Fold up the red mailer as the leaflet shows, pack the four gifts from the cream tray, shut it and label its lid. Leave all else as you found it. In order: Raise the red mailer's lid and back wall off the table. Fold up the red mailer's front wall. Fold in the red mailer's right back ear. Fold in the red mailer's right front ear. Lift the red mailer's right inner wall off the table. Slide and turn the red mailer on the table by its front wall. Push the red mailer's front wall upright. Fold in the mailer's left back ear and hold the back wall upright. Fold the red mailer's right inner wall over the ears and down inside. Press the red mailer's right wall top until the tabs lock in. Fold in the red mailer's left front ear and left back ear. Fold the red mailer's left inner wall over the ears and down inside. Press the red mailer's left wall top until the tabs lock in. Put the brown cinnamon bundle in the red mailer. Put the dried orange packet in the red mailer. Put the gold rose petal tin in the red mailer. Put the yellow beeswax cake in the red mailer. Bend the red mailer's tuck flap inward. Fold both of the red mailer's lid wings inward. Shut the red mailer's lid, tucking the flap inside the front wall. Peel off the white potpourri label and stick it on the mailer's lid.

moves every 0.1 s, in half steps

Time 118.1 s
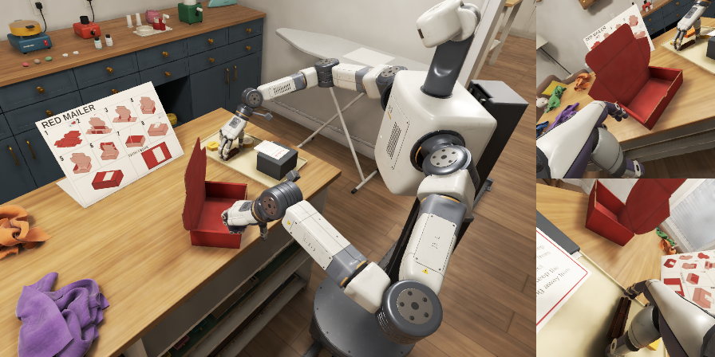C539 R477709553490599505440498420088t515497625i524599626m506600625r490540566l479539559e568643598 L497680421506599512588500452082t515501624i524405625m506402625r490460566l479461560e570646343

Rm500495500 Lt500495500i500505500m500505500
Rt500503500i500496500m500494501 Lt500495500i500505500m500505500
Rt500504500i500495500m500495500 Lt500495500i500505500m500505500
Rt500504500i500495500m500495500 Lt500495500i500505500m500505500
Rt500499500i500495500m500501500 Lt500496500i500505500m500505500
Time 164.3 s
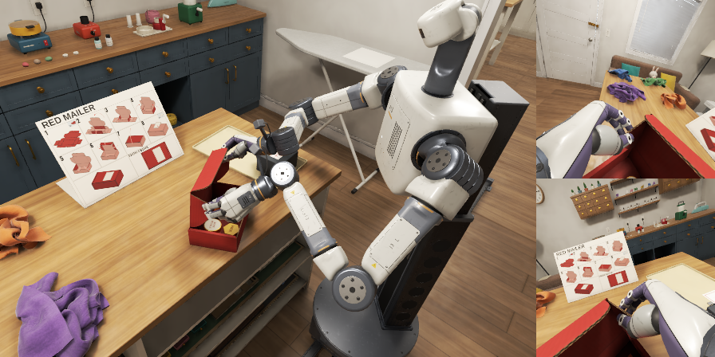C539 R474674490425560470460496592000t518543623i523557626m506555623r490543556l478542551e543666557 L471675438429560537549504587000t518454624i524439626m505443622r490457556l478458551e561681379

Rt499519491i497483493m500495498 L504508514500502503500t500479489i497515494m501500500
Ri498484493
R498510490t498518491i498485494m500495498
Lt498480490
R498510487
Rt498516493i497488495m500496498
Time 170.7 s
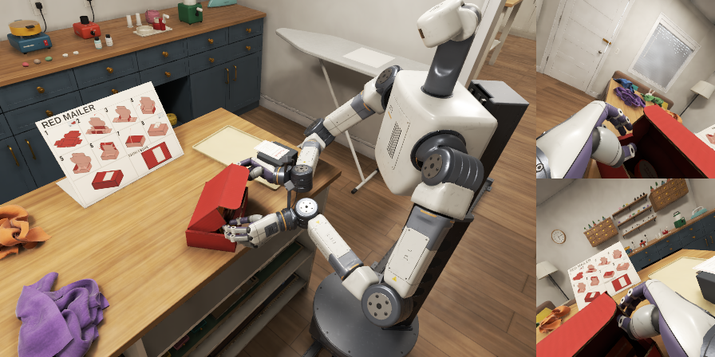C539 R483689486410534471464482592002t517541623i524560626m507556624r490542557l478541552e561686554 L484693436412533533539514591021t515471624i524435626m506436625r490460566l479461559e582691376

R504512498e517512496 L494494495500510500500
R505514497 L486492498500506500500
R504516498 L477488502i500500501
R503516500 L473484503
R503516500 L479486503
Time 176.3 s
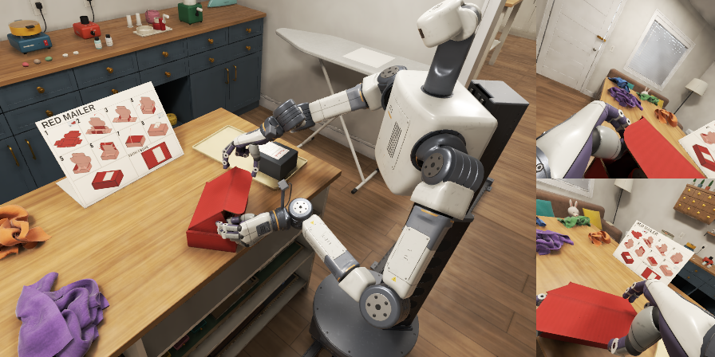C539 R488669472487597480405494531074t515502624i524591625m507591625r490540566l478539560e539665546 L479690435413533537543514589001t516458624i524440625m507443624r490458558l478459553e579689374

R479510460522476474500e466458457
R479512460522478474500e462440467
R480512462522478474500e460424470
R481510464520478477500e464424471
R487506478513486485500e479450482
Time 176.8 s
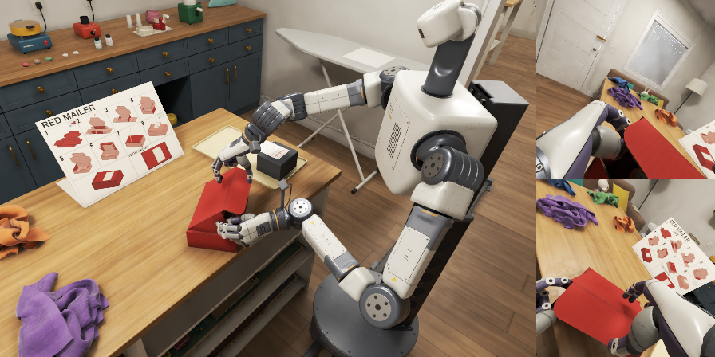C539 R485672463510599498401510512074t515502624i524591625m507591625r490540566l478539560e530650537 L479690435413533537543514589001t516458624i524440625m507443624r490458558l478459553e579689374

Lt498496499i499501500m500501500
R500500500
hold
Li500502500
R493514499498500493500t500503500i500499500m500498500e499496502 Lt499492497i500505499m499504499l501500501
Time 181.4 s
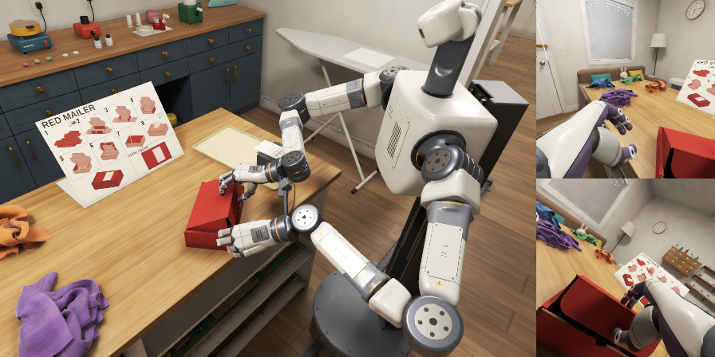C539 R483688463451587506413451509042t514519624i523576625m506576624r490541562l479540556e533655542 L485679414452575545583524550024t515473624i524434625m506434625r490460566l479461560e582652340

R511528499502500525500i500496500m500497500 L484486497473528479500
R511526499499500510500t501504500 L486486498475526481500
R508516499498500493500t500502500i500498500m500498500 L486486498475526481500
R510512498499500480500t500499500i499500500m500500499 L486486501475526481500
R510508498497500473500t500497500i500501500m500501500 L486486501475528481500
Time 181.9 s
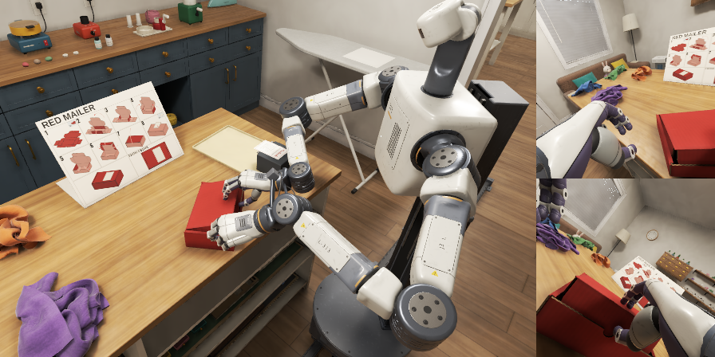C539 R486692463447584506416446509039t515521624i524576625m506576625r490541562l479540556e534659541 L482676413475590535595517525024t515473624i524434625m506434625r490460566l479461560e574645341

R510508498497500470500e499496504 L486488501476528479500
R508508499497500470500e497492503 L490490499480522483500
R506508500498500472500
R503508500497500473500m500497499
R503508500498500475500
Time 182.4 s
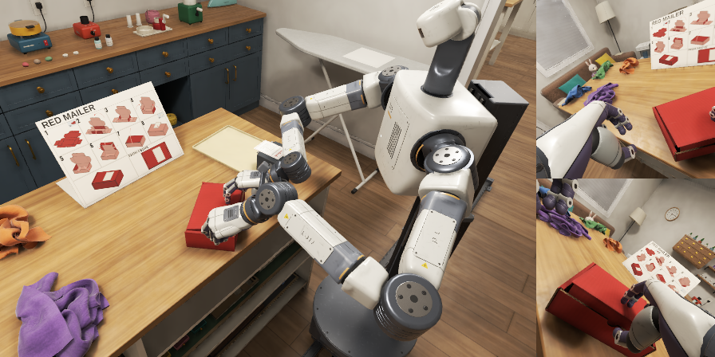C539 R488694462466594504407466510044t515519624i524577625m506579625r490541562l479540556e534658542 L481675413490596525599508509024t515473624i524434625m506434625r490460566l479461560e568642343

R502510501497500473500m500496499
R500514500496500468500m500496499
R499518502496500468500i499499499
R497520500497500473500m500498500
R500518500499500483500m500501501
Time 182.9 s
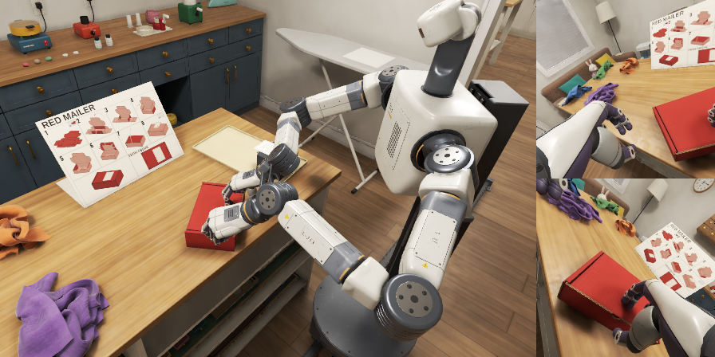C539 R489697462491600501401491511043t515518624i523578624m506575624r490541562l479540556e534658541 L481675413490596526599508509024t515473624i524434625m506434625r490460566l479461560e568642343

Ri500498500
hold
R500514500i500496501m500501501
hold
Ri500495501
Rm500502501
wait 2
Ri501495499 L496502499
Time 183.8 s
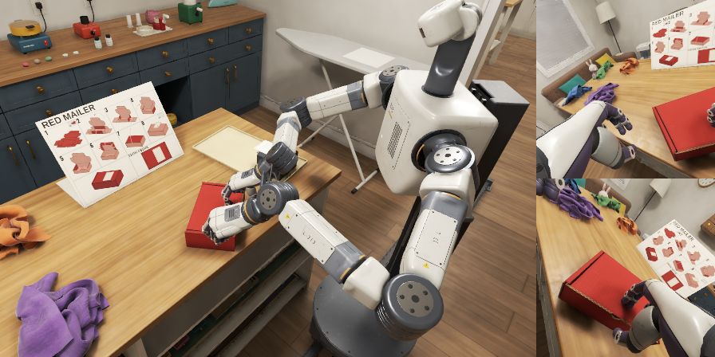C539 R489697462493600500401493511043t515518624i523578625m506576625r490541562l479540556e534658541 L481675413489596526599508509024t515473624i524434625m506434625r490460566l479461560e568642343

L494502498
hold
Ri500495500m500502501
hold
hold
R505478515500500494500t500504501i500494500m500497501r500500504l500499504e494484516 L492506506494514500500
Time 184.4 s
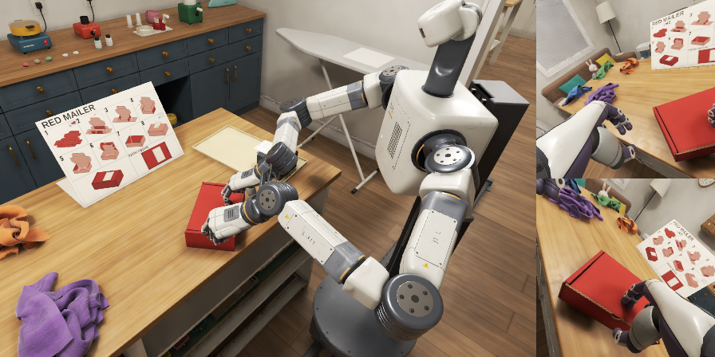C539 R489697462494600500401494511043t515518624i524577625m506576625r490541562l479540556e534658541 L481675413490596525599509509024t515473624i524434625m506434625r490460566l479461560e568642343

R510446535499502492500i500495501m500496501e492470533 L485508514492530501500e486492507
R503434564494506482500i500496500m500495500l500500503e498468554 L481508518490540499500
R499454584490512472500t500501500i500500501m500499500e510480567 L484504521490540499500
R493472600486514464500t500506499i500497499m500497499r500500499l500501499 L486508519490540499500
R490480603486516464500t500501500i500499500m500499500r500499500l500500501 L486508519490540499500
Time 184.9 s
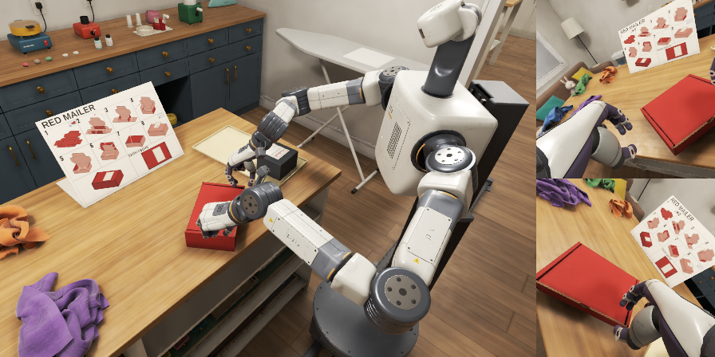C539 R490686480514599493403515518031t515524624i524570625m506571625r490541565l479539559e535653554 L477677417498598519597507475024t515473624i524434625m506434625r490460566l479461560e564641345

R489482601486516464500t500504499i500497499m500497499l501500500 L484508518490540499500
R491484601486516464500t500499500i500501500m500501500r500500501l500500501 L484508518490540499500
R493484605487516463500t500504500i500499500m500498500r500501500l500500499 L484508518490540499500
R495490607487514463500t501507499i500497500m500497500r500500498l500500498 L486508519490540502500
R498496609488516465500t501510498i500495499m500495499r500500497e529486555 L486508519490538502500
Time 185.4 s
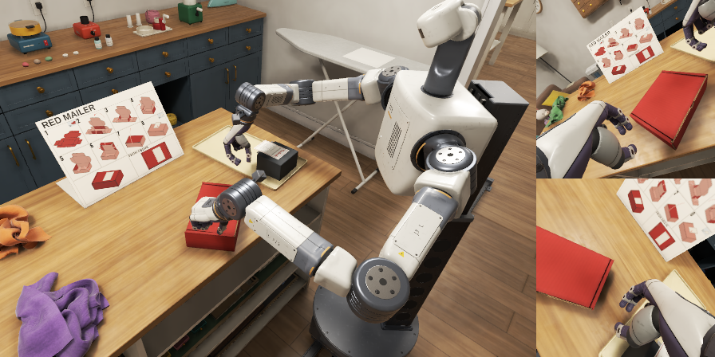C539 R489682505541588478415546526023t516530624i524568625m506568625r490540565l479539558e542651569 L474679421502599511583504444024t515473624i524434625m506434625r490460566l479461560e557641351

R501502612488516465500t500496500i500500501m500500501r500500501l500500501e534486556 L486510519490540499500
R507508614489518467500t499493501i500502500m500502500 L486508519490540499500
R511514615489516467500i500503501 L486506519490540499500
R514518618489518470500i500501500m500501500 L484508518490540499500
R512518617489516470500e529476543 L486508519490540499500
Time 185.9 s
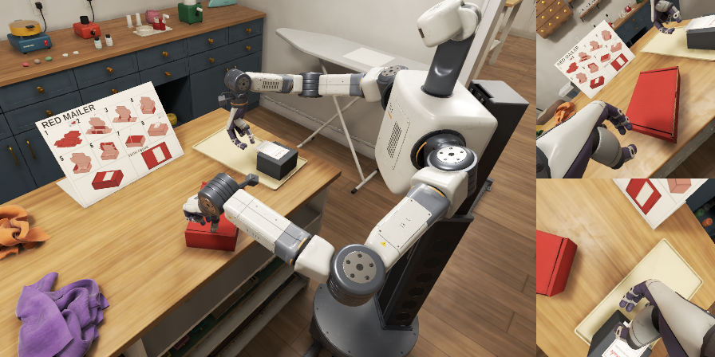C539 R492684533559571463436570532030t515525624i524569626m506569625r490540566l478539560e550649582 L470681426505600501559497419024t515473624i524434625m506434625r490460566l479461560e548641359

R514520618491516468500e525474538 L486508519489540501500
R513522612489516467500e519484524 L487508518489538501500
R514548581486512467500e506506502 L487508518490540499500
R513568546484508470500 L486508519490540499500
R508556518489502480500 L486508519490540499500
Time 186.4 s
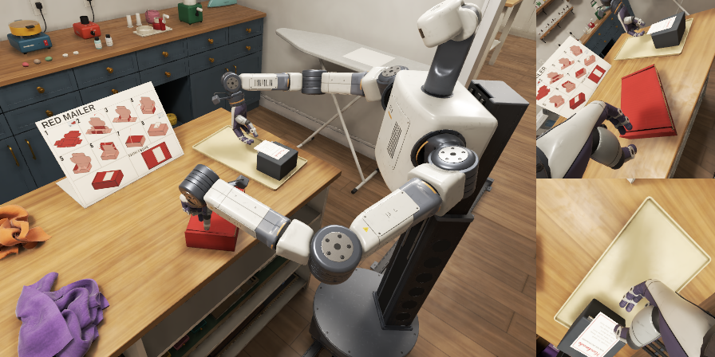C539 R496694553571548449461588527030t515524624i524569625m506569625r490541566l478539560e553647586 L467682430504599490529490405024t515473624i524434625m506434625r490460566l479461560e540640370

R503526505 L486510517490536499500
L494504510494524500500
L499500504
R501498498
hold
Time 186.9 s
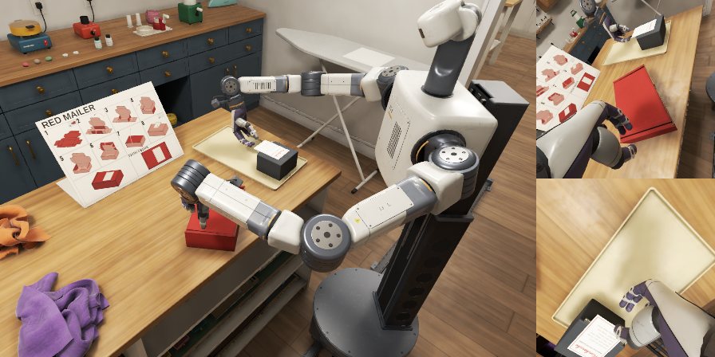C539 R497695553572546449462589527030t515524624i524569625m506569625r490541566l478539560e553649584 L466683432502599487515487402024t515473624i524434625m506434625r490460566l479461560e536640376

hold
hold
hold
L503500500
hold
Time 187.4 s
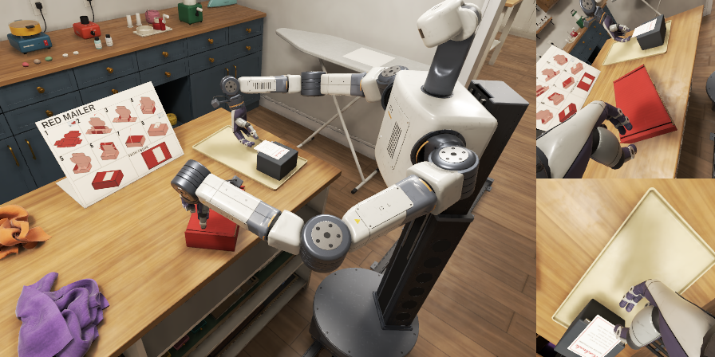C539 R496695553572547449462589527030t515524624i524569625m506569625r490541566l478539560e553649585 L466683432502599487515487402024t515473624i524434625m506434625r490460566l479461560e536640376

hold
hold
R524502481t500503500i500498500m500499500
R546502466t501507499i500496499m500496499r500500498l501500498
R550502464t500503500i500498500m500499500r500500499l501500500
R537500476t500499500m500499500r499500500 L502498501
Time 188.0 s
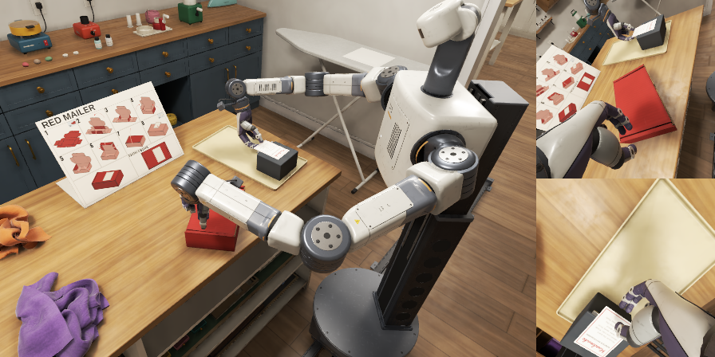C539 R503696548572547449462588527022t515529624i524566625m506567625r490540565l479539559e558650588 L466683432502599487516487402024t515473624i524434625m506434625r490460566l479461560e536640376

R516502488r500500501l500500501
R504502495
hold
Rt500504500i500495500m500495500
hold
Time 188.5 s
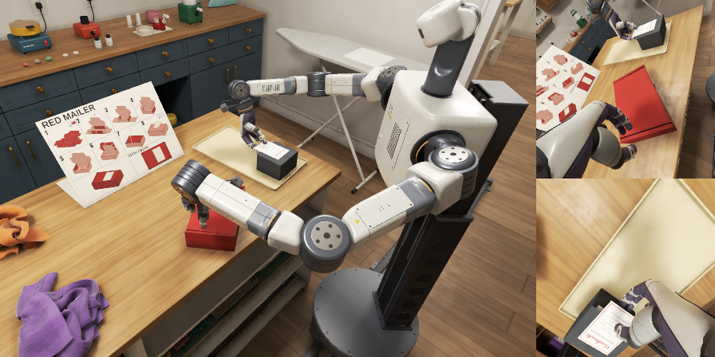C539 R505696546572547449462588527026t515526624i524567625m506567625r490540566l479539560e559651589 L466683432502599487516487402024t515473624i524434625m506434625r490460566l479461560e536640376

Rt500504500i500495500m500495500
Rt500504500i500494500m500495500
Ri500495500m500495500
Rt500503500i500494500m500495500
Rt500504500i500494500m500495500
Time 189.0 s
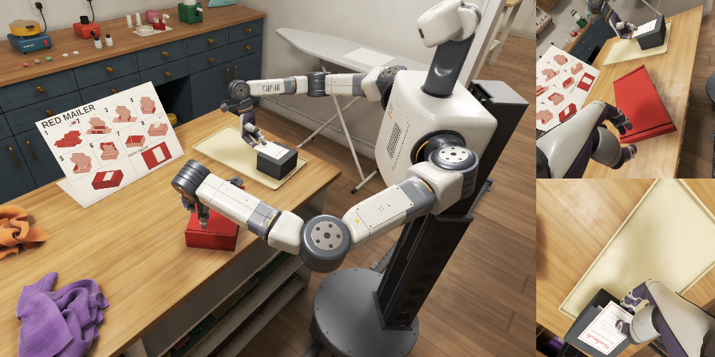C539 R505696546572547449462589527010t515532624i524557626m506558625r490540566l479539560e559651589 L466683432502599487516487402024t515473624i524434625m506434625r490460566l479461560e536640376

Rt500504500i500494500m500495500
Rt500504500i500494499m500495500
Rt500504500m500495500
Rt500504500i500498500
Rt500503499i499499499m500499499
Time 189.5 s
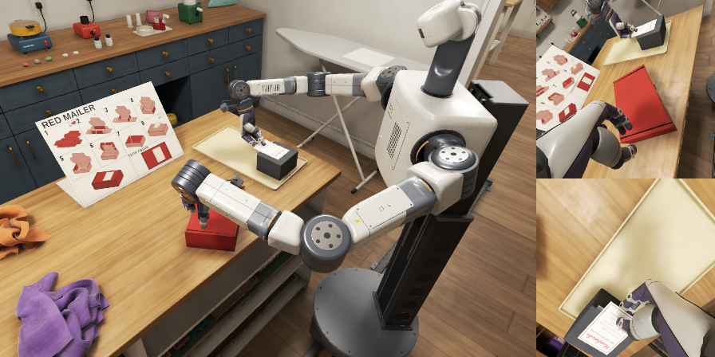C539 R505696546572547449462589527000t515537625i524551626m506551626r490540566l479539560e559651589 L466683432502599487516487402024t515473624i524434625m506434625r490460566l479461560e536640376

Rt500506497i498496498m500498498r500500498l500500498
Rt501511496i498494497m499496497r500500497
Rl501500497
Rr500500497
Rr500500497l501501497
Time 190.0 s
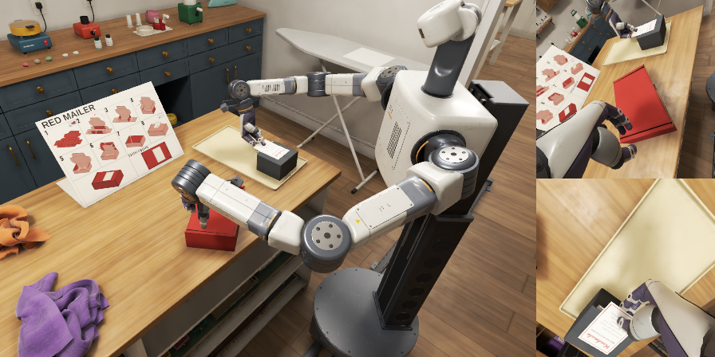C539 R505696546572546449462589527000t515538624i523550625m506550624r491540563l479539557e559651589 L466683432502599487516487402024t515473624i524434625m506434625r490460566l479461560e536640376

hold
Rr499500497l500500498
R500498500r499500497l500500498
R503482500e501484508
R504462498r500501497l500501498e501470514
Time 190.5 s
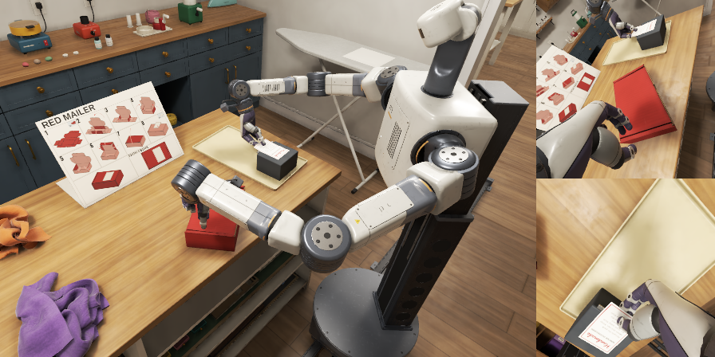C539 R505695546572546449462589527000t515538624i523550625m506550624r490540559l479540553e559650590 L466683432502599487516487402024t515473624i524434625m506434625r490460566l479461560e536640376

R507446495e501462517
R507438495e500458516
R503430497r500501499l500501499e495456512
R499430502e494452510
R497454503e493468505
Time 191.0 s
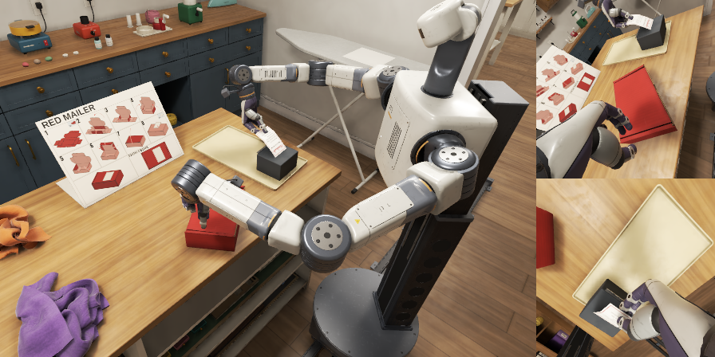C539 R506679545572547449462588527000t515539624i523550625m506550624r490542557l478542552e559640593 L466683432502599487516487402024t515473624i524434625m506434625r490460566l479461560e536640376

Rm500497499r500502499e500486503
R500498500
hold
hold
R482478511509502514500
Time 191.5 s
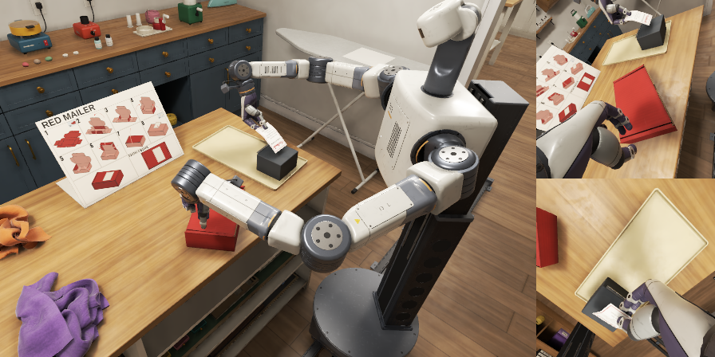C539 R506677546572547449462588527000t515539624i523550625m506550625r490543556l478542551e558638593 L466683432502599487516487402024t515473624i524434625m506434625r490460566l479461560e536640376

R467456519517498526500
R463450513516488527500
R474468493511474518500e476470487
R481482476505466512500e470470482
R485488466504460511500
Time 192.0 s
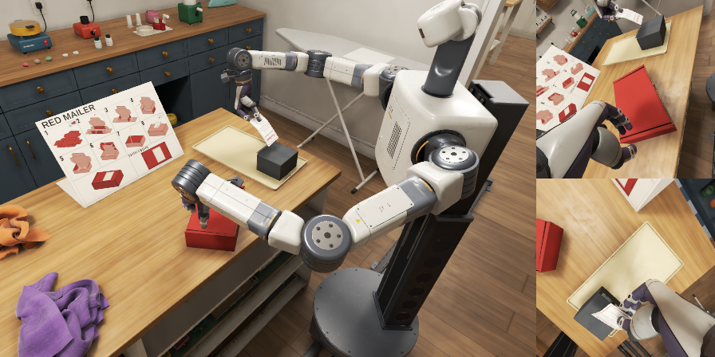C539 R499669547569563464444578528000t515539624i523550625m506550625r490543556l478542551e555631592 L466683432502599487516486402024t515473624i524434625m506434625r490460566l479461560e536640376

R490492462502458507500
R492492461502458507500e474480478
R493492462502460507500e476478479
R493492462502460510500t500509497e474482478
R493494462502458507500e473492474
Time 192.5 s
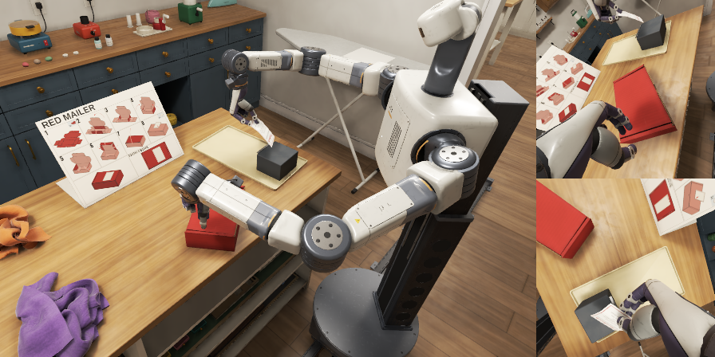C539 R497668538572568491432573508000t515539624i523550625m506550625r490543556l478542551e548627586 L466683432502599487516486402024t515473624i524434625m506434625r490460566l479461560e536640376

R490492462502458507500
R492494461499458507500
R493494462499460507500
R495496464498460506500
R493498462499458504500
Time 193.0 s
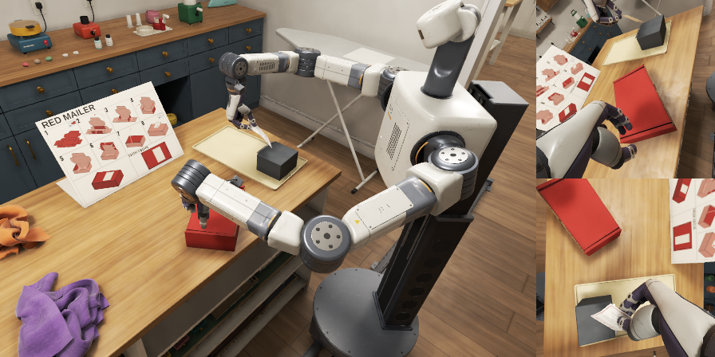C539 R495666531568572513429569485000t515539624i523550625m506551625r490543556l478542551e542626580 L466683432502599487516487402024t515473624i524434625m506434625r490460566l479461560e536640376

R493498462496458505500
R493498462496458505500
R495498464496458505500
R495500464497458503500
R495500464497458503500
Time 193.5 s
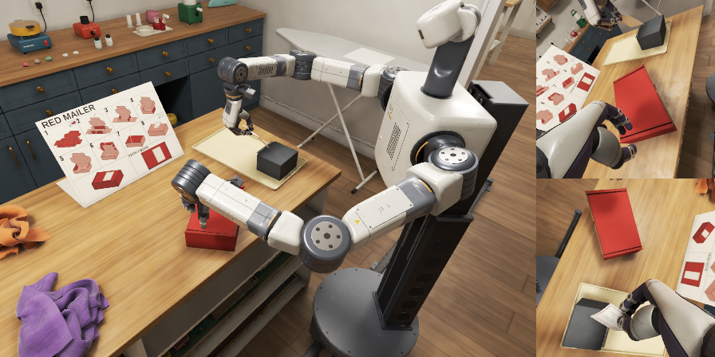C539 R493666522556575534437566459000t515539624i523550625m506551625r490543556l478542551e537626573 L466683432502599487516486402024t515473624i524434625m506434625r490460566l479461560e536640376

R495500464496458505500
R495500464498458506500
R496500465499460504500e487490478
R495502464499460504500e485492474 Le498490499
R495502464499458502500
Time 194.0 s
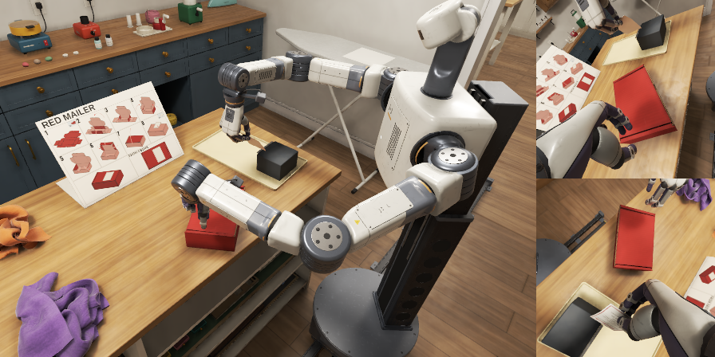C539 R491666513536578552455563436000t515539624i523550625m506551625r490543556l478542551e534625567 L466683432502599487515486402024t515473624i524434625m506434625r490460566l479461560e536640376

R495502464502458501500
R495504464506458500500
R495502464507460501500
R496504462508458499500
R496504462508458499500
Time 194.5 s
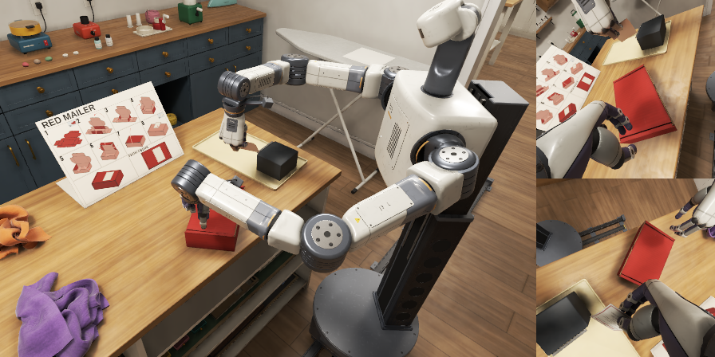C539 R489667506517576563477565428000t515539624i523550625m506551625r490543556l478542551e530625558 L466683432502599487516486402024t515473624i524434625m506434625r490460566l479461560e536639376

R496504462508458499500
R496504462506460500500
R496504462506460500500
R495506464507458501500
R495506464508458499500
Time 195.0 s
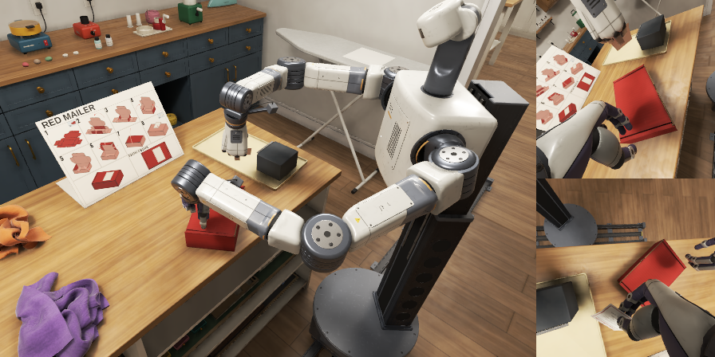C539 R487668496491571570506570429000t515539624i523550625m506551625r490543556l478542551e527624548 L466683432502599487515486402024t515473624i524434625m506434625r490460566l479461560e536639376

R496506465508458499500e492488467
R495504466507460501500
R496506468507458501500
R498508469506458502500
R498510469508460507500
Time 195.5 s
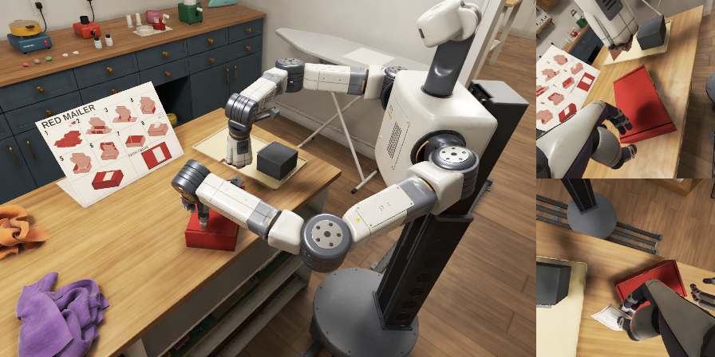C539 R485669487466566567529575441000t515539624i523550625m506551625r490543556l478542551e525622541 L466683432502599487516486402024t515473624i524434625m506434625r490460566l479461560e536639376

R497510470508460509500
R497510470508460509500
R497510473506460511500
R497512473506460511500
R497512476506460511500
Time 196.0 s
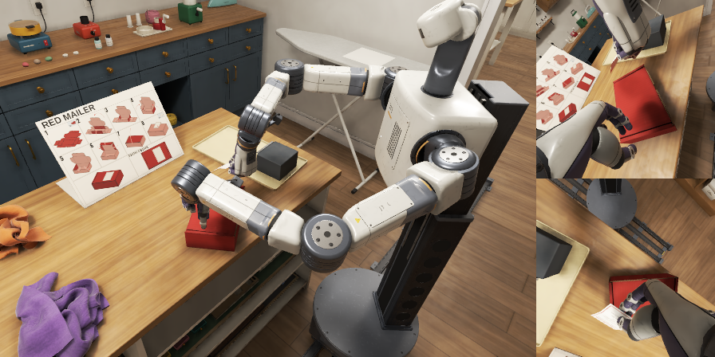C539 R483671480439558555540581458000t515539624i523550625m506551625r490543556l478542551e524623538 L466683432502599487516487402024t515473624i524434625m506434625r490460566l479461560e536639376

R498512475508460509500
R498512475508460509500
R497512476506460511500t499510497m500498499
R496512478506460511500
R496512478506458511500
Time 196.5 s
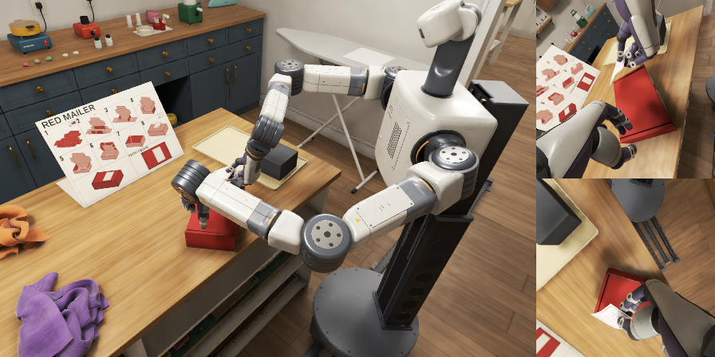C539 R481674473419549533543587478000t514539624i523550625m506551625r490543556l478542551e524623537 L466683432502599487516487402024t515473624i524434625m506434625r490460566l479461560e536639375

R496512478508460509500
R496512478508460509500
R496512478508462509500
R496508486505474507500
hold
